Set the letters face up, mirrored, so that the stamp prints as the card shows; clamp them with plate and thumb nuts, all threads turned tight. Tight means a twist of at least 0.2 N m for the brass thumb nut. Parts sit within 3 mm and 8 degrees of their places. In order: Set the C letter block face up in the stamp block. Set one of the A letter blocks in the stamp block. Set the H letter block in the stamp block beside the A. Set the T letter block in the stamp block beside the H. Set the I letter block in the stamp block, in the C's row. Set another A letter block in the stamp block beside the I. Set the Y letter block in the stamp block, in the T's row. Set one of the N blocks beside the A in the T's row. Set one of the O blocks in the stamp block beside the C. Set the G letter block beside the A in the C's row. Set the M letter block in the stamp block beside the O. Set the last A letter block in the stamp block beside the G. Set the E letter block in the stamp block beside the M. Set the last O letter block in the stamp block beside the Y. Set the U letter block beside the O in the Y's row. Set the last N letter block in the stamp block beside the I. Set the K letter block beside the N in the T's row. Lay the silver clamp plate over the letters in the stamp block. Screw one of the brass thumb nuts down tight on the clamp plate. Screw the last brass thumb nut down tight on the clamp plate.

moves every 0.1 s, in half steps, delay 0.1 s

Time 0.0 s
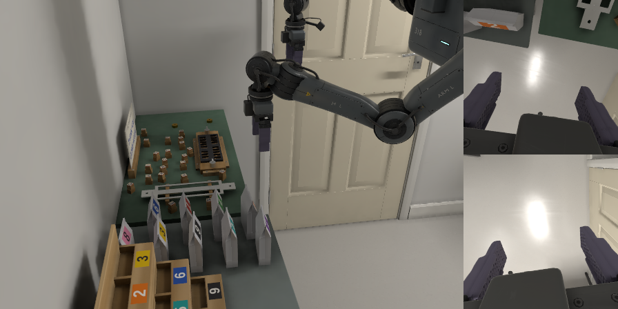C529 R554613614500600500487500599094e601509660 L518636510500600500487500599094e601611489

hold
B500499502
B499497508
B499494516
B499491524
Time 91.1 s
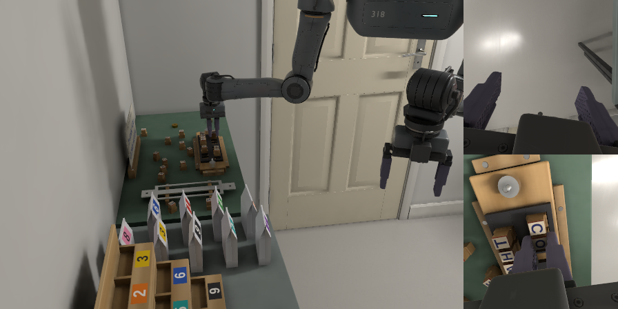C529 R479682616500600500599500513017e553619578 L591623429500600500405500530094e645598495

hold
hold
R500496500
R500482500
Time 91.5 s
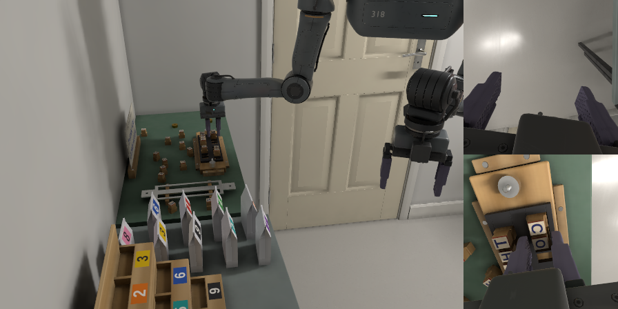C529 R479682616500600500599500513028e553619578 L591623429500600500405500530094e645598495

R497470500
R486472495500494500500
R469478485500484500500
R447486472500470500500
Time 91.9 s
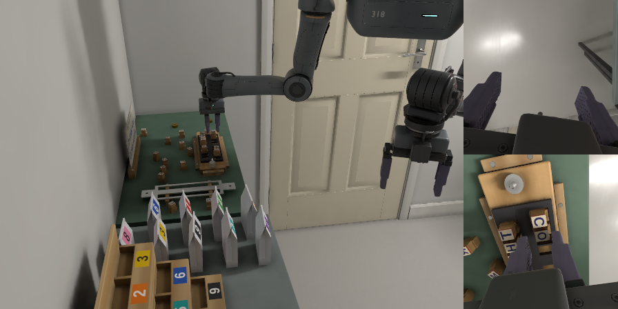C529 R477677616500600500599500515028e554619583 L591623429500600500405500530094e645598495

R426494462500458500500
R412500454500454500500
R408502454500452500500
R408506454499450502500
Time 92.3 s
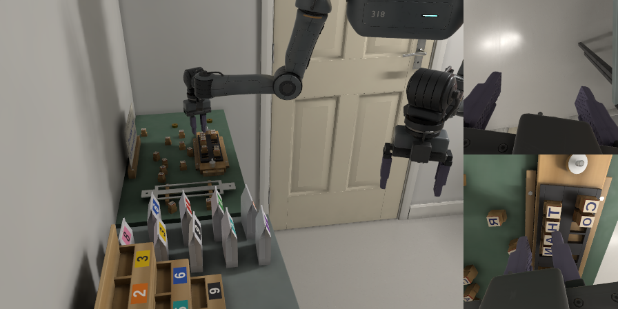C529 R462675608501600500591499542028e543617582 L591623429500600500405500530094e645598495

R408508454499450502500
R409510452499450502500
R409512455500450503500
R417516458502454501500
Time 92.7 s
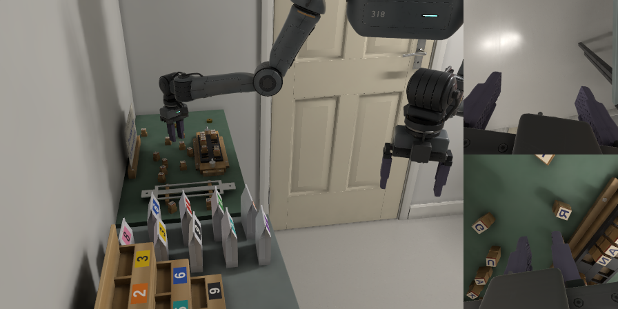C529 R445677599501600500572499569028e526611577 L591623429500600500405500530094e645598495

R428516463500460500500
R447518474499472502500
R467518484499482502500
R489512492
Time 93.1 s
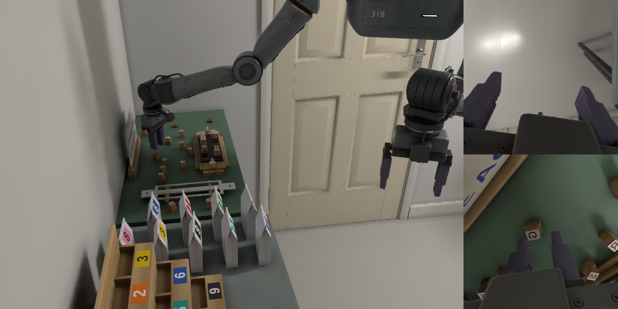C529 R426680590500600501544499590028e511601575 L591623429500600500405500530094e645598495

hold
R500502500
hold
hold
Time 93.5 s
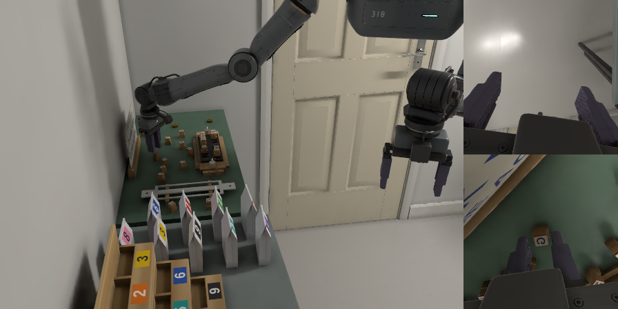C529 R425682589500600500541500591028e508599575 L591623429500600500405500530094e645598495

R500512500
R498524499
R500522497
R498516499500498500481
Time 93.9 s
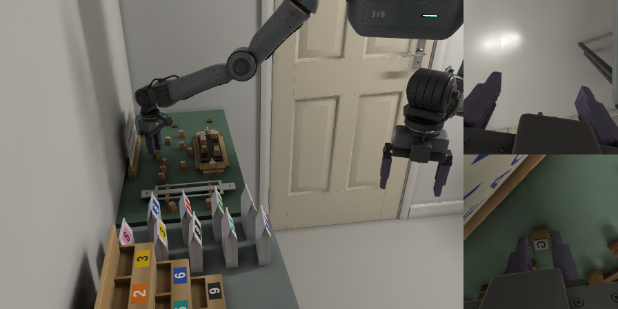C529 R425685589500600500541500591028e507598575 L591623429500600500405500530094e645598495

R500510500
hold
hold
hold
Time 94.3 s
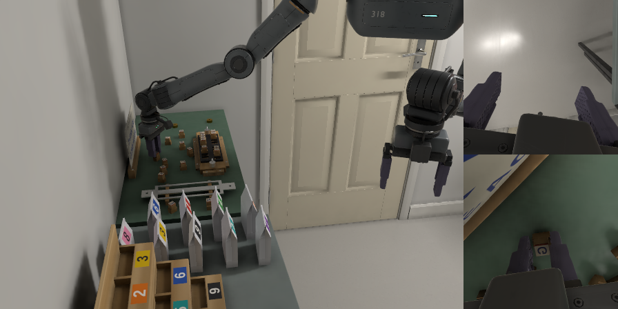C529 R424687589500600500540500592025e506596575 L591623429500600500405500530094e645598495

hold
R500498500
R500482500
R502466501500502500500
R506460502500504500500
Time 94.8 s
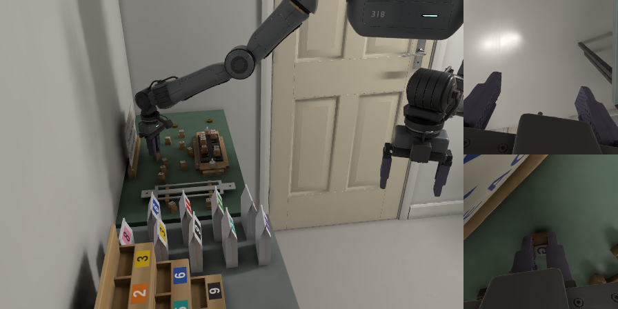C529 R424686589500600500540500592017e507597575 L591623429500600500405500530094e645598495

R516462502500508500500
R541468505500520500500
R567474506500534500500
R590480508501546498500
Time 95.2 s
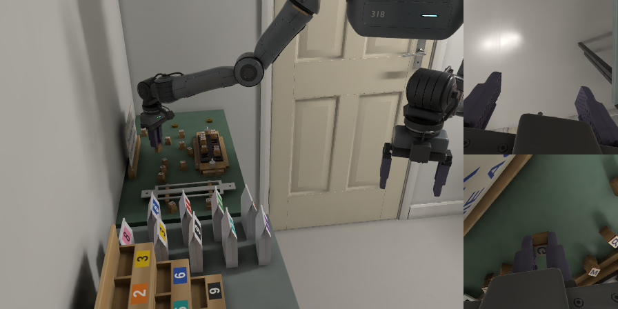C529 R429677589499600500548500588017e515604574 L591623429500600500405500530094e645598495

R599480509501552498500
R603482510498552499500
R603486510498554499500
R606490509500554497500
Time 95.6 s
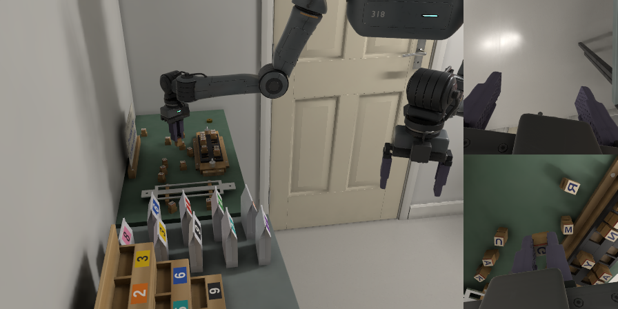C529 R449672591499600500576501565017e535615578 L591623429500600500405500530094e645598495

R603494510501554498500
R596498510501550498500
R586502510500544497500
R563506508498534499500e547500524
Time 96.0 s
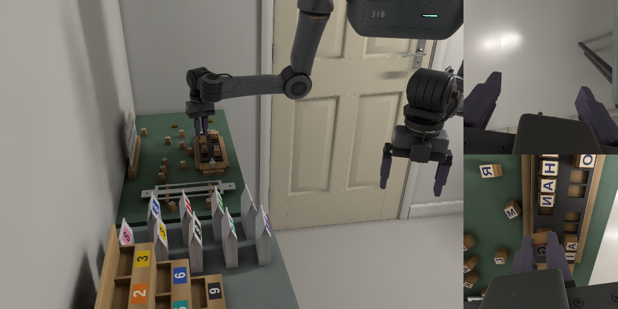C529 R471670593499600501595500531017e554618588 L591623429500600500405500530094e645598495

R538510505500522500500
R519508501501510498500
hold
hold
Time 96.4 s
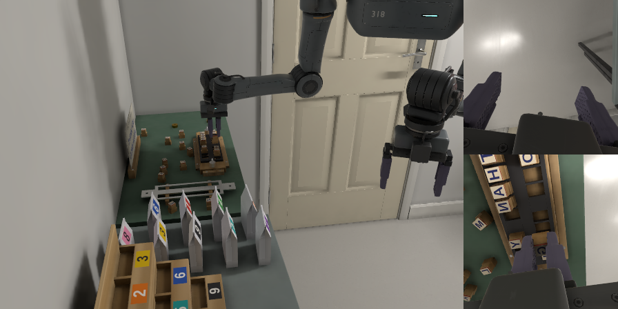C529 R481672594500600500599500513017e562618591 L591623429500600500405500530094e645598495

hold
R499522502490502490500
R500540503478502482500
R497536500478500482500
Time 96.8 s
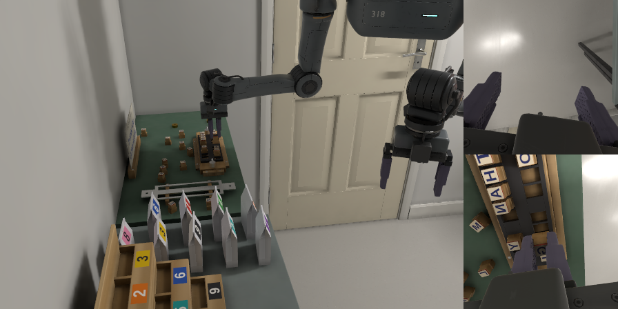C529 R481672594501600500599499513017e560619589 L591623429500600500405500530094e645598495

R499526502487500488500
R497514505495500494500
R492506504498500499500
R492506504504500505500
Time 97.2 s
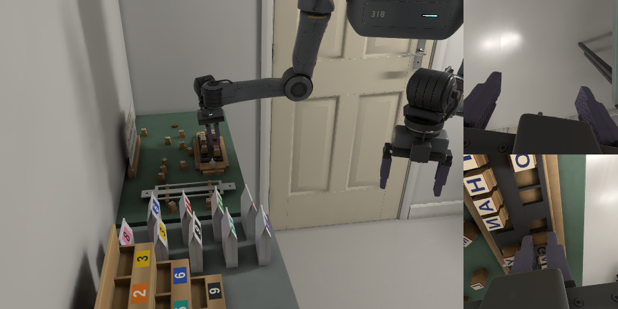C529 R481680595513598486598489513017e553619583 L591623429500600500405500530094e645598495

R498508503512500511500
R501508498520500517500
R506506495525500520500
R505502496517500514500
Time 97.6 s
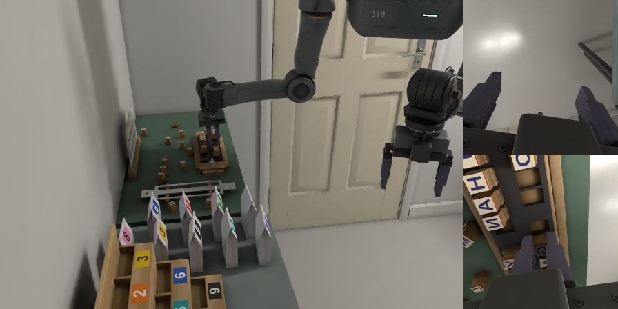C529 R481681595507600493599494513017e556619580 L591623429500600500405500530094e645598495

hold
hold
hold
R501502498500500500511
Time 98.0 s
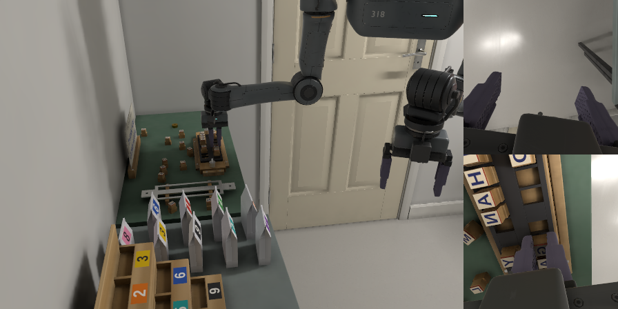C529 R481681594500600500599500512017e560620577 L591623429500600500405500530094e645598495

hold
hold
hold
hold
hold
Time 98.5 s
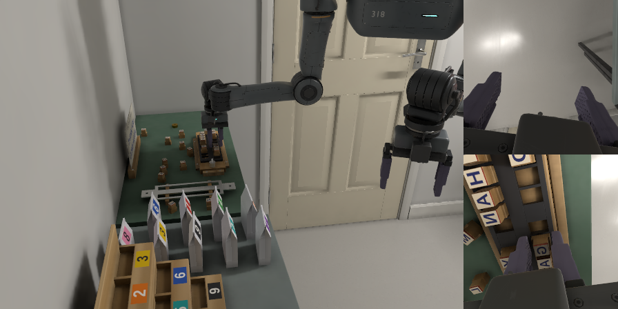C529 R481682594500600500599500512028e560620577 L591623429500600500405500530094e645598495

R500496500
R500484500
R497472500500502500500
R490470503500512500500
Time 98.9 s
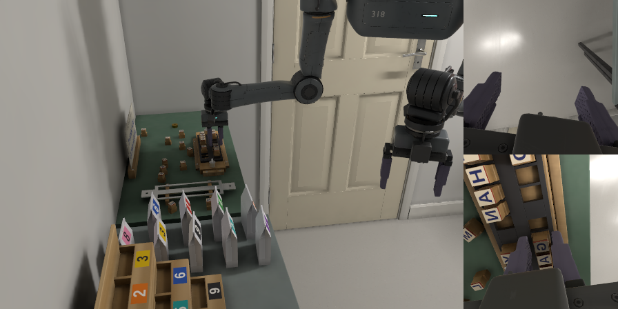C529 R482680594500600500599500512028e560620579 L591623429500600500405500530094e645598495

R479474502500524500500e485496531
R460484501500546500500e467496508
R443496501500568500500e443496491
R430504502499580502500e425494474
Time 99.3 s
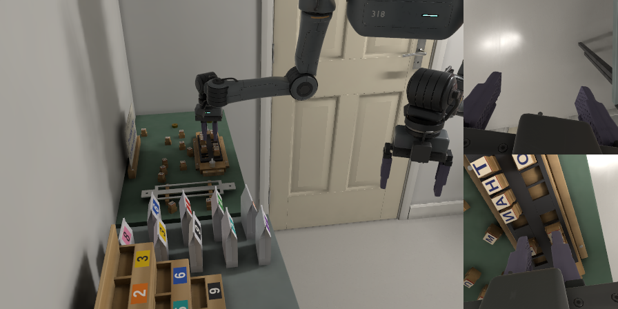C529 R475675594500600501599500485028e557619586 L591623429500600500405500530094e645598495

R424510503499586502500e419488459
R432518503500582500500e420482450
R442522503500570500500e423478445
R460526501500546500500e444480451
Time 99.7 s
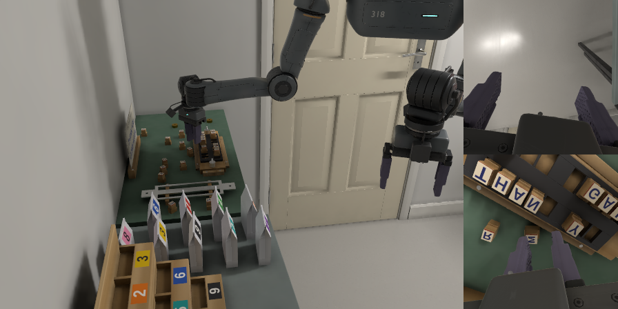C529 R460678595501600500572499431028e539616578 L591623429500600500405500530094e645598495

R480524500502524501500e468486462
R496516499502510501500e488494479
hold
hold
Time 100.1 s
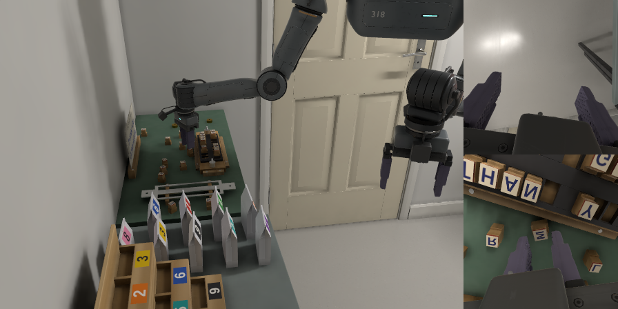C529 R456682595500600500559499419028e531613570 L591623429500600500405500530094e645598495

hold
R499512502
R499522502500498500500
R500524497
R500518500500500500481
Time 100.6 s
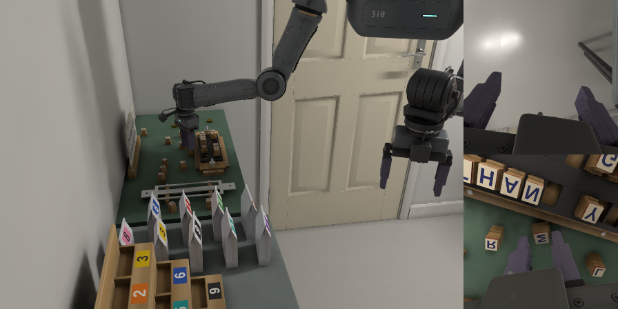C529 R455684595500600500560500420028e530613568 L591623429500600500405500530094e645598495

R500510500
hold
R500500500
hold
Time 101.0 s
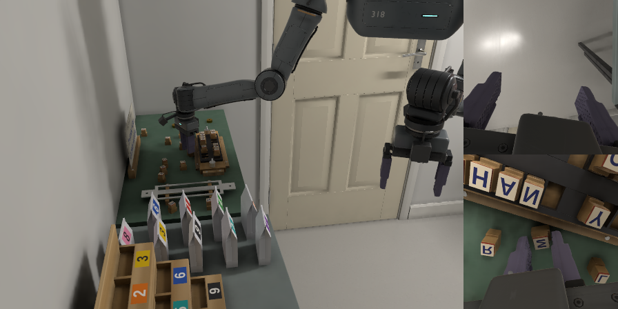C529 R455687595500600500560500420028e530612566 L591623429500600500405500530094e645598495

hold
R500496500
R500480500
R499460502
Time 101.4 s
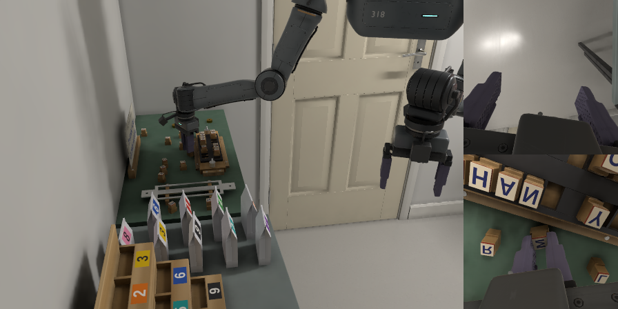C529 R455687595500600500560500420017e530612566 L591623429500600500405500530094e645598495

R499448502
R503444502500494500500e522510565
R521454512500476500500e543514575
R542466527498452499500e557516568
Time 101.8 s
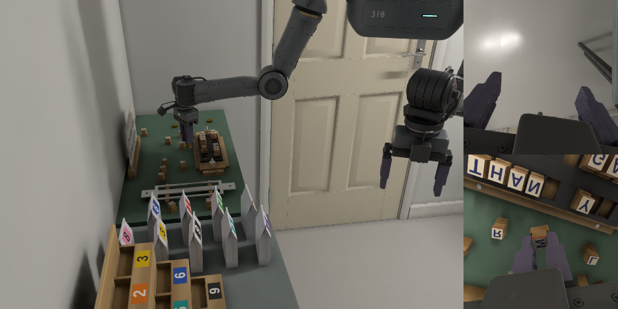C529 R455676595500600500561501421017e533614576 L591623429500600500405500530094e645598495

R560474540498426499500
R573480549498408499500
R575490553500406500500
R567500548500414500500
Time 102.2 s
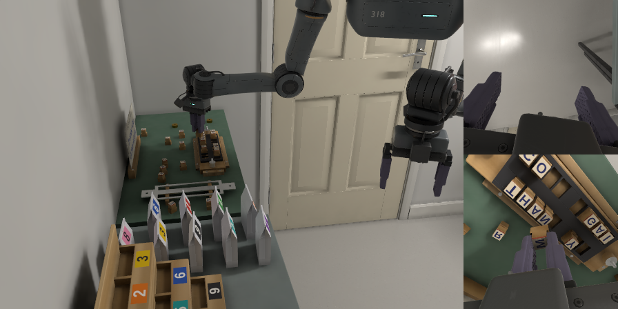C529 R468670603500600500592500462017e549617588 L591623429500600500405500530094e645598495

R547510534501436498500
R529516521501460498500
R513512509500480500500
hold
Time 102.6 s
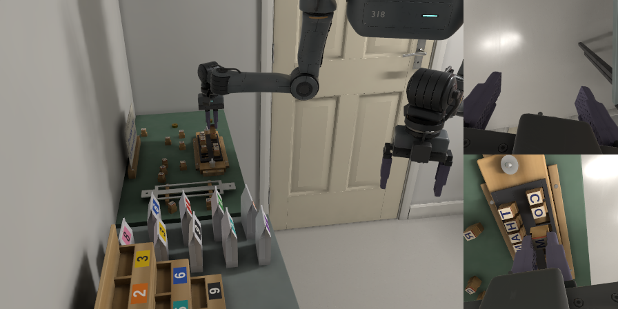C529 R479671611501600500599499510017e560619586 L591623429500600500405500530094e645598495

hold
hold
hold
R497522500515500493500
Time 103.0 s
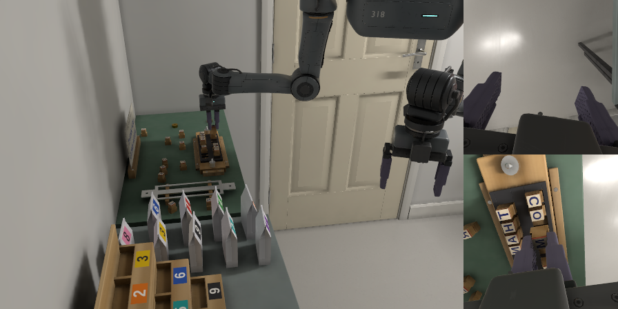C529 R479672612500600500599500513017e560619585 L591623429500600500405500530094e645598495

R497540500526500487500
R500538500524502487500
R498526499515502493500
R496514495507500497500
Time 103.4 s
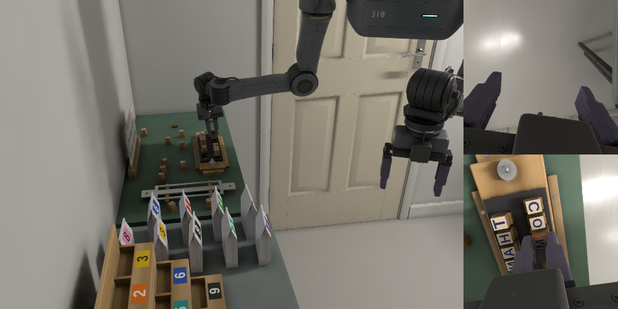C529 R479679612508598515599490511017e559618593 L591623429500600500405500530094e645598495

R494506491
R495506494493500503500
R495508497485500507500
R497510500478500514500
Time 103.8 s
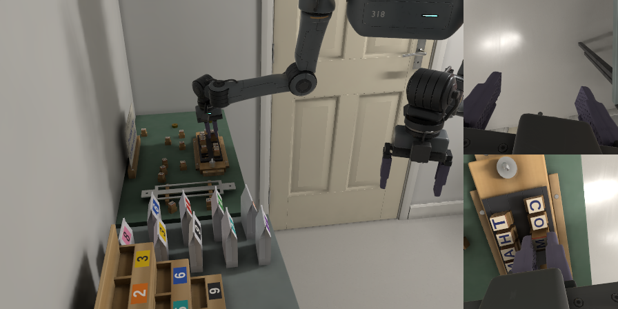C529 R478680611509598516599489511017e557618593 L591623429500600500405500530094e645598495

R501514506473498517500
R504516505481498513500
R502516501492500504500
hold
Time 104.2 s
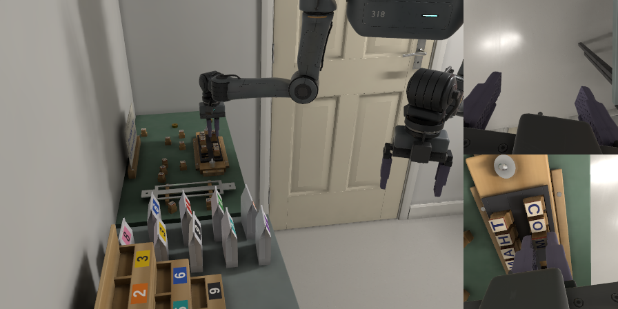C529 R479680612500600501599500513017e558620579 L591623429500600500405500530094e645598495

hold
R500504500
R500492500
R500476500
R500466500
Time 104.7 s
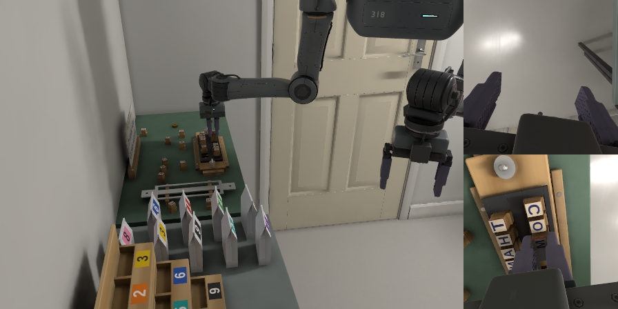C529 R479680612501600500599499513017e558620579 L591623429500600500405500530094e645599495

R502468501
R500474500
R500484500
hold
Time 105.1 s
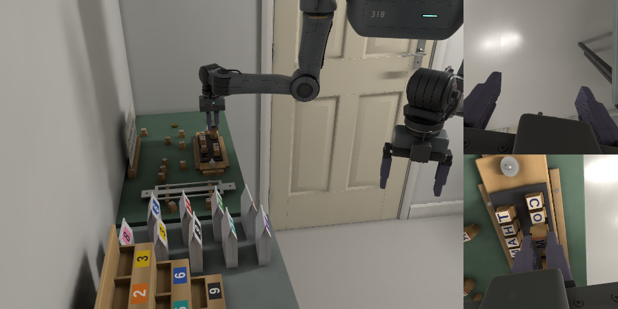C529 R479672612500600500599500513017e560619584 L591623429500600500405500530094e645598495

hold
hold
R498522499505500511500
R500540497512498518500
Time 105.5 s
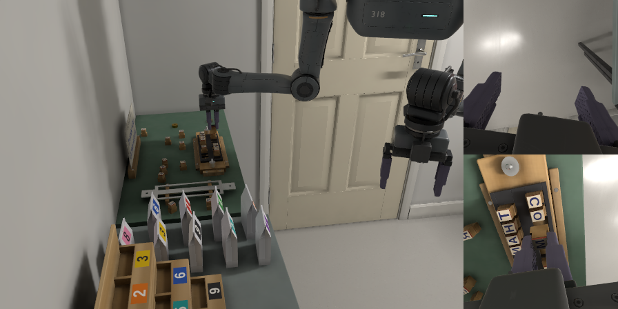C529 R479672612499600501599501513017e560619585 L591623429500600500405500530094e645598495

R505540493513498516500
R504526498512500514500
R505514496
R507508493
